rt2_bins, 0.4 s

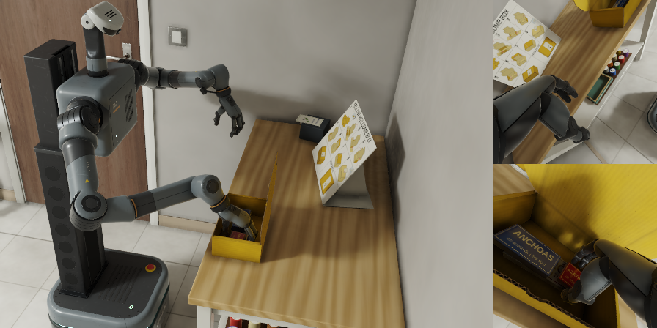R 591 -227 814, 0 0 -100, 100 0 0, 58, tips 17 9 124, 27 83 125, 6 85 124, -16 83 121. L 428 309 919, -23 9 -97, -90 36 25, 69, tips 17 -4 124, 27 -89 125, 6 -89 125, -16 -89 121. Base. Camera 777 -1459 1870, -12 84 -53, 98 18 6

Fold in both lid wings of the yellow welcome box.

0 128 128 140 128 128 128 105 128 128 128 128 128 128 128 128 128 128 128 128 128 128 128 128 128 128 72 128 128 128 128 128 128 128 128 128 128 128 128 128 128 128
